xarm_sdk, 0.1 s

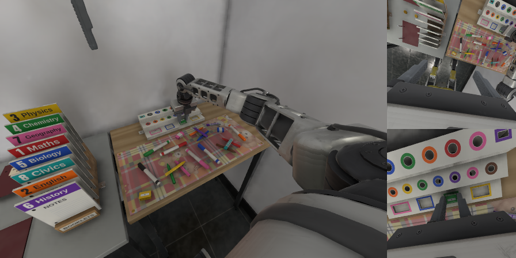R 614 -344 38, 25 -3 -97, -10 -100 0, 26. L 433 -11 420, 0 0 -100, 0 -100 0, 110. Base. Head -36 40. Camera 109 -49 460, 62 -45 -64, -58 -81 0
right.set_servo_cartesian([614.4, -344.1, 37.8, 180.0, -14.6, -5.7])
right.set_gripper_position(202)
left.set_servo_cartesian([432.6, -11.0, 419.5, 180.0, 0.0, 0.0])
left.set_gripper_position(850)
base.move(0.0, 0.0, 0.0)
head.move(-35.6, 40.0)

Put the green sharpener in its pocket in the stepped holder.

right.set_servo_cartesian([614.4, -344.1, 32.8, 180.0, -14.6, -5.7])
right.set_gripper_position(172)
left.set_servo_cartesian([432.6, -11.0, 419.6, 180.0, 0.0, 0.0])
base.move(-0.2, 0.0, 0.0)
head.move(-35.6, 39.9)
